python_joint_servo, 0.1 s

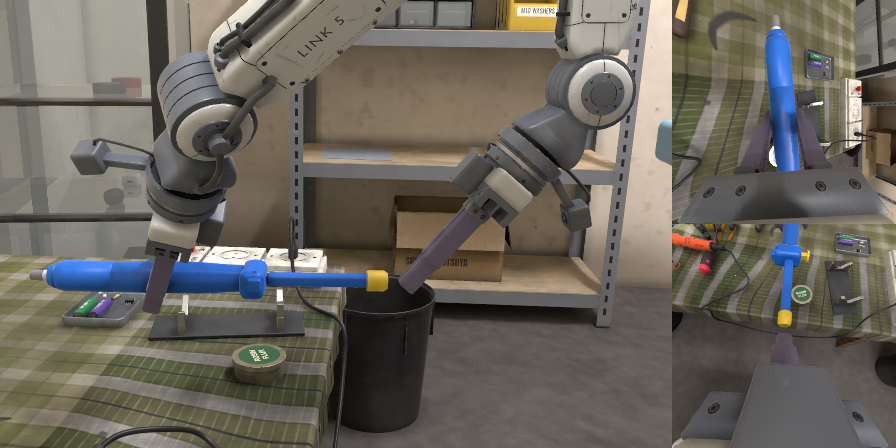R joints -28 38 144 24 -41 1, 663 -52 547, 64 4 -77, 6 -100 -1, 0. L joints -11 67 63 52 31 159, 921 -42 533, 36 -49 -79, 6 -84 54, 31. Torso joints 387. Camera 696 609 780, 6 -96 -26, -100 -7 1
right.servo_j([-0.492, 0.657, 2.506, 0.412, -0.715, 0.023])
right.gripper.move(0.000)
left.servo_j([-0.193, 1.163, 1.102, 0.913, 0.547, 2.780])
left.gripper.move(0.031)
torso.move(0.387)

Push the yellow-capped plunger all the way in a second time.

right.servo_j([-0.488, 0.659, 2.497, 0.411, -0.709, 0.019])
left.servo_j([-0.192, 1.163, 1.102, 0.912, 0.549, 2.782])
left.gripper.move(0.021)
